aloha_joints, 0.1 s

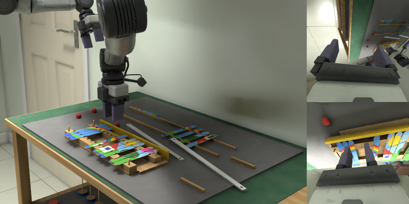R joints 1 43 -77 108 10 -66 60, 125 -193 86, 0 0 -100, 28 -96 0, 34. L joints -33 24 14 122 50 -84 15, 223 330 236, 10 -38 -92, 22 -89 40, 94. Torso joints 658. Base. Camera -268 -1322 492, 41 87 -29, 91 -42 1
[-0.584, 0.419, 0.238, 2.136, 0.870, -1.474, 0.267, 1.00, 0.014, 0.753, -1.347, 1.882, 0.180, -1.151, 1.052, 0.36, 0.658, 0.000, 0.000, 0.000]

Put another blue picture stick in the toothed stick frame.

[-0.583, 0.420, 0.238, 2.137, 0.871, -1.476, 0.268, 1.00, 0.102, 0.774, -1.306, 1.857, 0.311, -1.141, 0.971, 0.38, 0.658, 0.000, 0.000, 0.000]
